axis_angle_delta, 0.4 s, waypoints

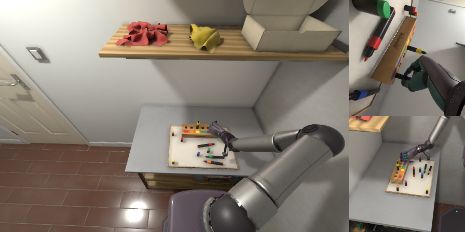R 601 -106 95, 84 -27 -46, 30 95 -1, 4, tips 15 34 125, 16 61 126, 7 44 66, -10 42 59, -22 41 53. Base. Camera 20 154 868, 65 2 -76, 3 -100 0

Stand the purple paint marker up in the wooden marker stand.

position: 0.0 0.0 -0.2; gripper: 1.1; thumb: 0.1 -0.5 0.0; index: 0.0 0.4 0.0; middle: 0.0 0.0 0.0; little: 0.0 0.0 -0.1
base: 0.0 0.0 0.0
